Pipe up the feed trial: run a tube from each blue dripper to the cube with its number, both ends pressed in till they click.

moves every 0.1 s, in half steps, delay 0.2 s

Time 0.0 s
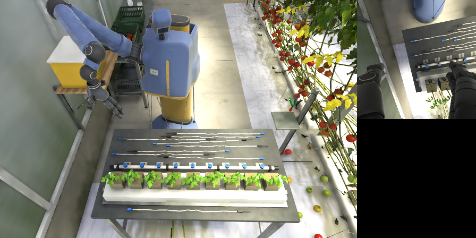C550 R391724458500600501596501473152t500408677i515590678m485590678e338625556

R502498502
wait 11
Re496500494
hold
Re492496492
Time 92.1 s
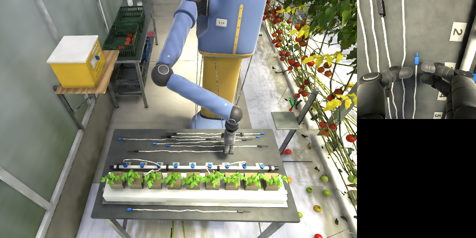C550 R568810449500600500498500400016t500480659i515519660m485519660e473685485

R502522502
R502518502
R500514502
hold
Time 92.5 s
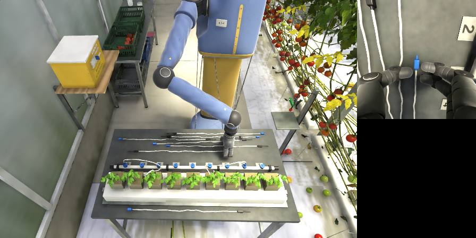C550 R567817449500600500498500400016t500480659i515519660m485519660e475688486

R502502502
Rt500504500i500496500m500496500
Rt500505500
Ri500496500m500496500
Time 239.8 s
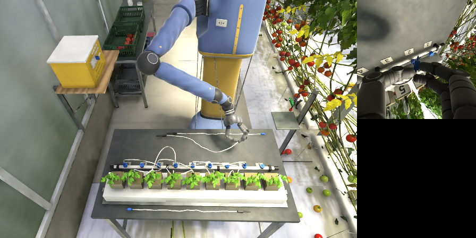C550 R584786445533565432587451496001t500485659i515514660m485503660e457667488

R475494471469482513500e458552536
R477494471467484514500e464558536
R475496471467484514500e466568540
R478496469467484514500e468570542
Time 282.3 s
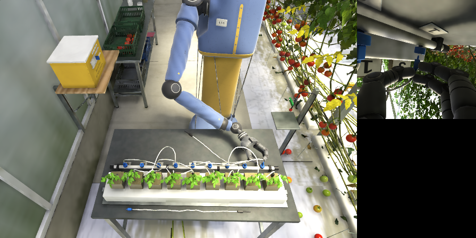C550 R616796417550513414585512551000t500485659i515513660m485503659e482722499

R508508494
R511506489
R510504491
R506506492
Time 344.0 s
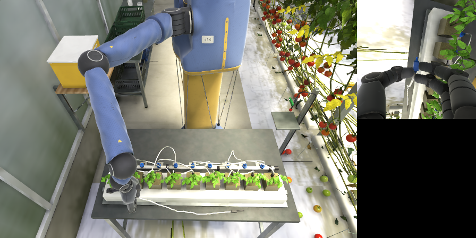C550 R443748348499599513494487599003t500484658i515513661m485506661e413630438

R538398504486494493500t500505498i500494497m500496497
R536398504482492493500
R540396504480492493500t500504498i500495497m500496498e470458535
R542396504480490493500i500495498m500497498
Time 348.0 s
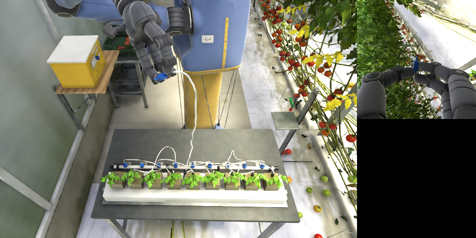C550 R493581352546554430470584545004t500484659i515513662m485507661e387585481

B477521485
B469528480
B462535475
B458539472
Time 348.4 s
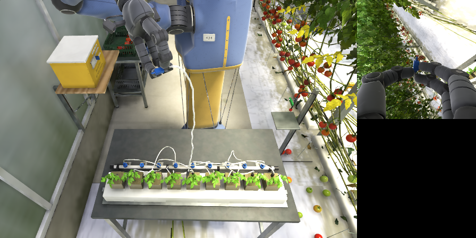C550 R491581362543555428472584547004t500484659i515513662m485507661e389585492

B456541471
B456541471
B458538472
B462534475
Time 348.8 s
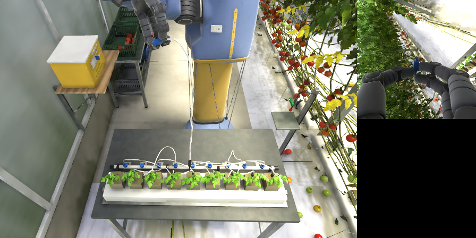C550 R489580390537554425476584549004t500484659i515513662m485507661e397585525

B469528479
B477521485
B486512491
hold
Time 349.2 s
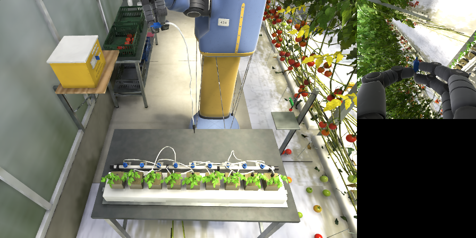C550 R487580411531554422479584550004t500484659i515513662m485507661e406586554

hold
hold
hold
hold
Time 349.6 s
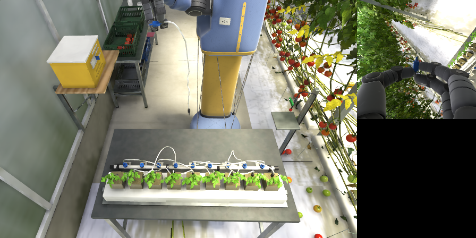C550 R485582412531555422480584551004t500484659i515513662m485507661e408586560

hold
hold
hold
hold
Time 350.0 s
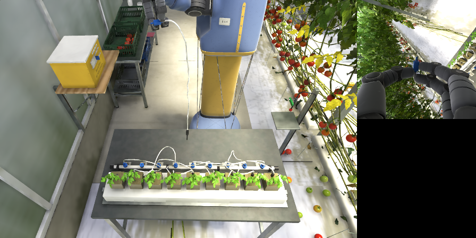C550 R487580414531554422480584550004t500484659i515513662m485507661e408585561

hold
hold
R506494506
R510494508
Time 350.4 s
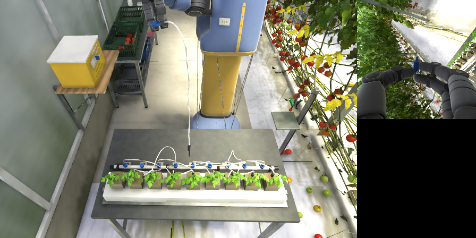C550 R486581413531555422480584551004t500484659i515513662m485507661e408585560

R529496523500496500500
R550500541502492502500
R565506553502488502500
R575510562502482502500
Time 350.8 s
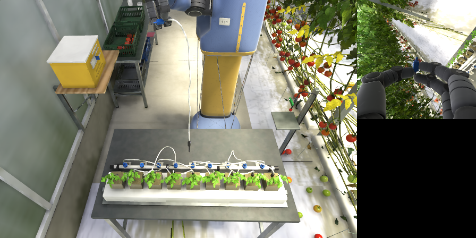C550 R490581416532555423479584550004t500484659i515513662m485507661e408585561

R577518566504478504500m500496497e489510511
R577526566504476504500i500494497m500495497e489510511
R575532566504476502500t500505498
R571542566506476502500t500506497m500494497
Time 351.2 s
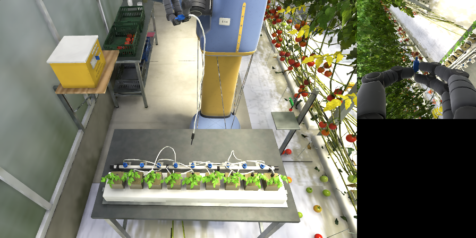C550 R506585430540557428470582548004t500484659i515513662m485507661e407586562

R567550561506476502500i500493496
R565556557504478502500t500507496i500492496m500493496
R561564555504478502500e484530505
R556572551504476504500e484530505
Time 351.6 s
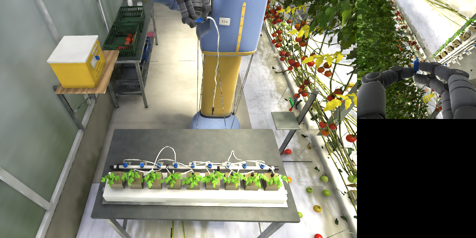C550 R521596444550560438460580545003t500484659i515513661m485507661e405589563

R548580546506476504500
R542586538506476502500
R535592530504476502500
R527596523504476502500e482546497
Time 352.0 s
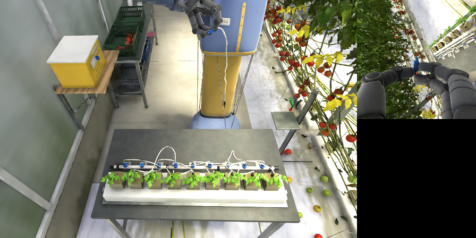C550 R533613454558563449451577539003t500484659i515513661m485506661e402594563

R519600519504478502500e484544499
R513600515504478504500e486546493
R506602508504478504500t500506497i500493497m500495497e488546491
R500602504504478502500m500494497e488548493
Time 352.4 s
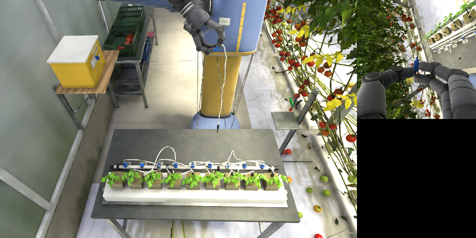C550 R538635459564566461443575532003t500484659i515513661m485506661e400603561

R492602500504484500500i500493496m500494496e484550499
R484598497502494498500t500507496e482552509
R478596499502508490500t500506497e470564531
R476590499503520482500i500494497m500495497
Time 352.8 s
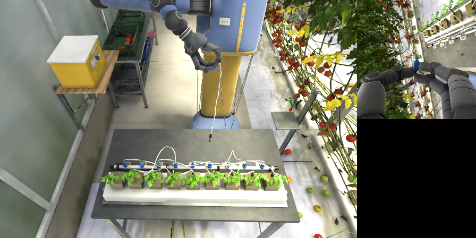C550 R536658459568567472438574526003t500484659i515513661m485506661e398612559

R470584499503524476500i500493497
R466580498505526474500t500507497m500494497
R464578494505526474500i500492496m500494496
R462576494503526476500
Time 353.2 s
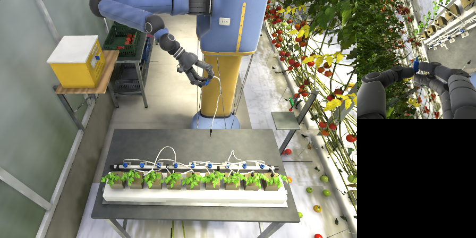C550 R530678458573558464453581536003t500484659i515513661m485506661e391627566

R458574494503526476500
R456570494503528474500e481546565
R452568494503528474500
R450568496503526476500
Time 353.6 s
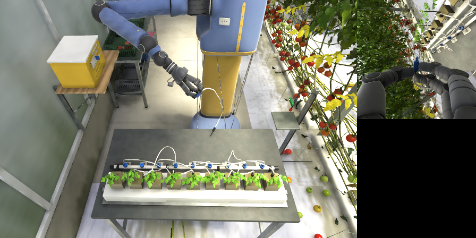C550 R521695456574546451478586546003t500484659i515513661m485506661e386642579

R448568493505526476500
R448566491505526474500t500506497
R448564491503526474500i500493497m500495497
R446562493503526476500
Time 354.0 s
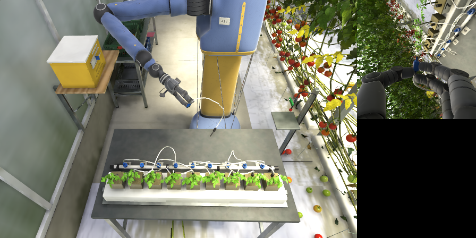C550 R509710454571534438504585552003t500484659i515513661m485506661e384650590

R446560493503526476500t500507496i500492496m500494496
R446558491503528474500
R444558491503528474500
R442558489503526476500e503518486
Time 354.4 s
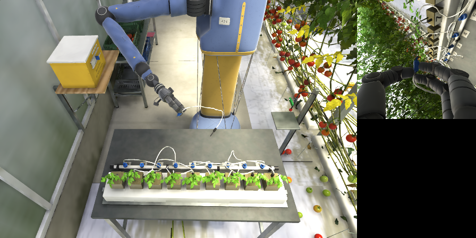C550 R496725451563523426531580551003t500484659i515513661m485506661e383655594

R444556489503526476500
R445554487503528476500
R443554487503528474500
R445554487503526474500
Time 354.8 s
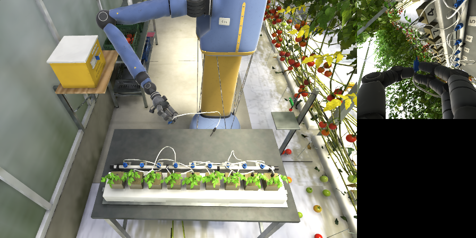C550 R483738448550515415555570545003t500484659i515513661m485506661e384660592

R445554485503526476500
R443552483505528476500
R445550483505528476500
R445552481503526476500e514536463
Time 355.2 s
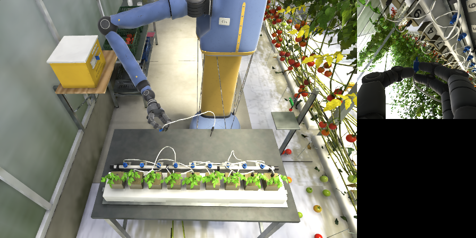C550 R469751444535510407575556535003t500484659i515513661m485506661e385667586

R445552477503526474500e516536459
R445550475505528474500
R447552473505528476500
R451552472505528476500
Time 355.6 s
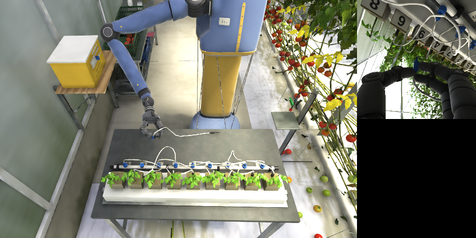C550 R455763439518509402590538520003t500484659i515513661m485506661e388674579

R454550466505528476500
R458552460505528476500
R464552454505528476500e528542451
R470552452505526476500e531540449
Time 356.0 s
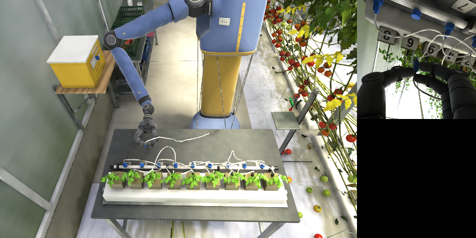C550 R442776432500511401598520502003t500484659i515513661m485506661e392683572

R480546455503520482500e530538453
R490538461503514488500
R496530468502510492500
R499526478
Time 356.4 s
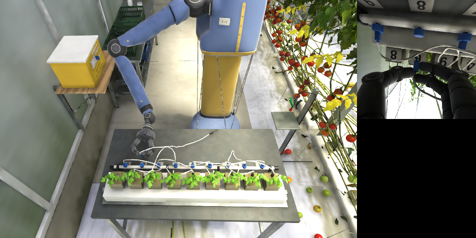C550 R435788422486514402599505487003t500484659i515513661m485506661e398692563

R501522488
R500516492t500506497i500493496m500495497
R504506496t500504498i500495497m500496498
Rm500497498
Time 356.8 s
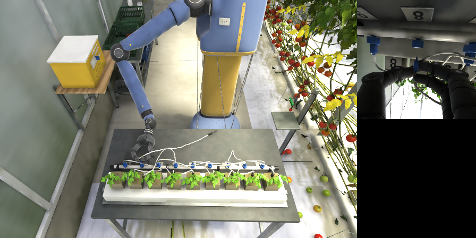C550 R434794418483515403599502483003t500484659i515513661m485506661e402697558

hold
R502496502
hold
hold
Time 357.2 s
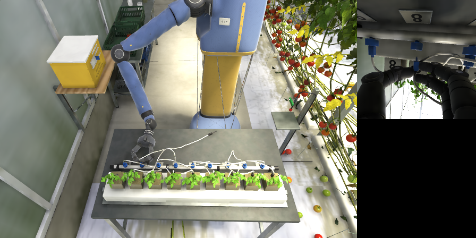C550 R435795417483515403599502483004t500484659i515513661m485506661e403698558

hold
hold
hold
R500496502
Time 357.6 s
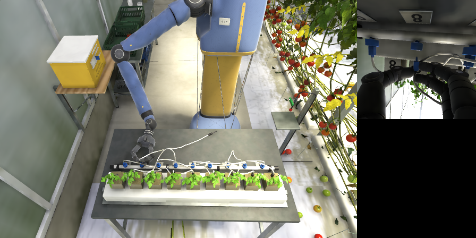C550 R435795417483516403599503483004t500484659i515513661m485506661e403698558

hold
hold
hold
R498506500496500500500
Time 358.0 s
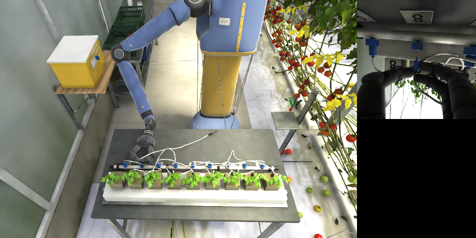C550 R434795417483515403599503483004t500484659i515513661m485506661e403698558

R496516500494500500500
R500516502494500500500
R504510502
R504504508
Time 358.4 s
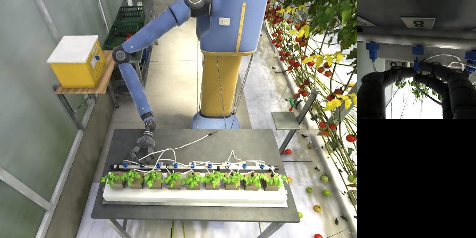C550 R433798417483513402599502483004t500484659i515513661m485506661e404700557

R503502512
R504502510i500494497m500496498
Rt500505498m500496498
Ri500493497m500495498
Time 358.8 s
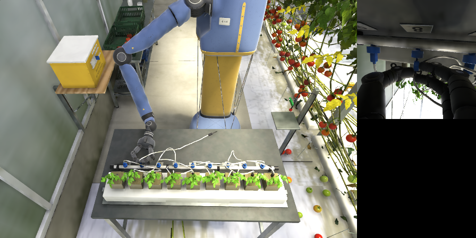C550 R434799418483512402599501483004t500484659i515514662m485506660e405702557

Rt500506497i500493496
Rt500509495i500490495m500493496
Rt500517490i500484491m500487492
R502500502t500525482i500477485m500481486
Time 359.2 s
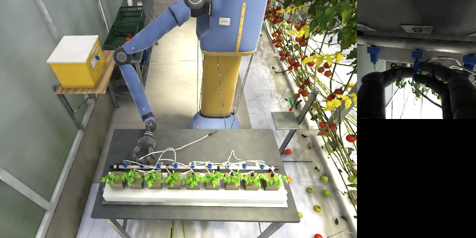C550 R434799418483512402599501483003t500483659i515513662m485505660e405703557

R502506502t500526481i500476484m500480486
R504516502
R504524504e513514489
R504530504
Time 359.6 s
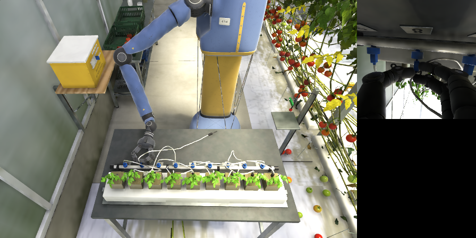C550 R434800418483512402599501483000t500485658i515513661m485503659e405703557

R504526502
R506526504
R504526504
R504524504
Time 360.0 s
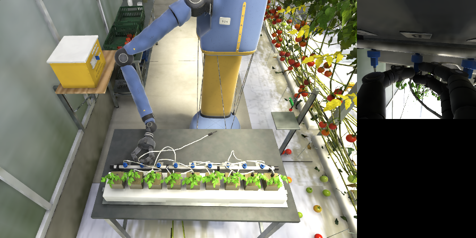C550 R434801418483511402599501483000t500485658i515513661m485502658e407704555

R504510504
R504498504
R504494502
hold
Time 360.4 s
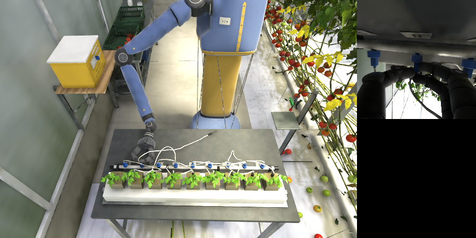C550 R434801418483512402599501483000t500485658i515513661m485502658e406704556

hold
hold
hold
hold
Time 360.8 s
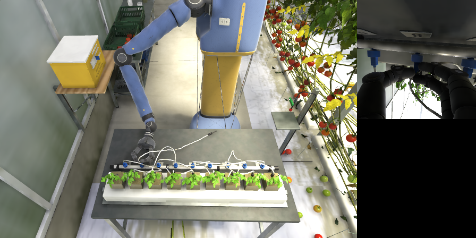C550 R434801418483512402599501483000t500485658i515513661m485502658e406703556

hold
hold
hold
hold
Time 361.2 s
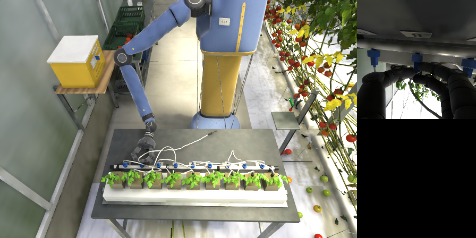C550 R434801418483512402599501483000t500485658i515512661m485502658e406704556

hold
hold
hold
Rt500524483i500478486m500484489
